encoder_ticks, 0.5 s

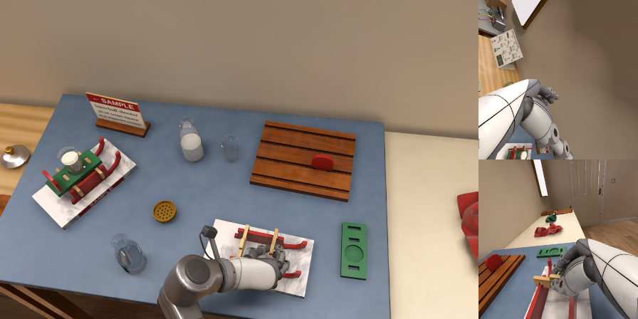R joints -19 6 -26 114 -58 -97 146, 378 -349 83, 62 -33 -71, -45 -89 3, 3, tips 17 40 134, 25 59 135, 7 59 136, -11 47 60. L joints 25 71 27 116 -101 76 -67, 551 350 654, 58 -80 -17, -72 -60 35, 104, tips 9 10 133, 25 -112 135, 6 -113 135, -11 -113 131. Torso joints 909. Camera 28 -282 996, 55 -2 -83, -11 -99 -5
1834,2118,1757,3341,1386,948,3715,3,17,40,134,25,59,135,7,59,136,-11,47,60,2335,2853,2357,3366,894,2909,1289,104,9,10,133,25,-112,135,6,-113,135,-11,-113,131,909

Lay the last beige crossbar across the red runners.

1843,2114,1754,3324,1365,932,3708,0,17,55,129,24,52,133,6,52,131,-11,47,60,2335,2853,2357,3366,894,2909,1289,104,9,10,133,25,-112,135,6,-113,135,-11,-113,131,909
